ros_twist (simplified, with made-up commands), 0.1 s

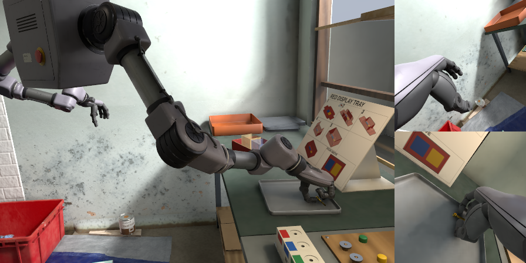R 402 -632 4, 10 -12 -99, 60 -78 16, 5, tips 15 32 108, 22 61 110, 5 43 74, -11 40 66, -27 37 59. L 350 411 170, 22 9 -97, -91 -34 -24, 70, tips 15 -4 124, 24 -89 125, 5 -89 125, -15 -90 122, -37 -90 109. Base. Camera -450 -878 450, 74 62 -25, 63 -77 -5

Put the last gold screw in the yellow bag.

right_twist: {linear: {x: 0.000, y: 0.000, z: 0.000}, angular: {x: 0.00, y: 0.00, z: 0.00}}
right_gripper: {position: 0.004}
right_thumb: {thumb_x: 0.002, thumb_y: 0.021, thumb_z: -0.004}
right_index: {index_x: -0.003, index_y: -0.021, index_z: -0.001}
right_middle: {middle_x: 0.000, middle_y: 0.000, middle_z: 0.000}
right_ring: {ring_x: 0.000, ring_y: 0.000, ring_z: 0.000}
right_little: {little_x: 0.000, little_y: 0.000, little_z: 0.000}
left_twist: {linear: {x: 0.000, y: 0.000, z: 0.000}, angular: {x: 0.00, y: 0.00, z: 0.00}}
left_gripper: {position: 0.070}
left_thumb: {thumb_x: 0.000, thumb_y: 0.000, thumb_z: 0.000}
left_index: {index_x: 0.000, index_y: 0.000, index_z: 0.000}
left_middle: {middle_x: 0.000, middle_y: 0.000, middle_z: 0.000}
left_ring: {ring_x: 0.000, ring_y: 0.000, ring_z: 0.000}
left_little: {little_x: 0.000, little_y: 0.000, little_z: 0.000}
cmd_vel: {linear: {x: 0.000, y: 0.000}, angular: {z: 0.00}}
